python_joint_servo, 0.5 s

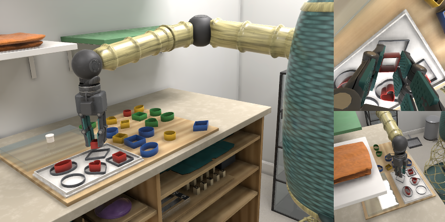R joints 96 16 82 92 -84 -83 -37, 730 125 76, 0 0 -100, -92 -38 0, 26. Torso joints 564. Camera 47 834 469, 49 -82 -31, -86 -50 -4
arm.servo_j([1.681, 0.275, 1.423, 1.612, -1.467, -1.450, -0.640])
arm.gripper.move(0.026)
torso.move(0.564)

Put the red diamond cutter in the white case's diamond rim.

arm.servo_j([1.667, 0.276, 1.396, 1.615, -1.482, -1.420, -0.630])
arm.gripper.move(0.022)
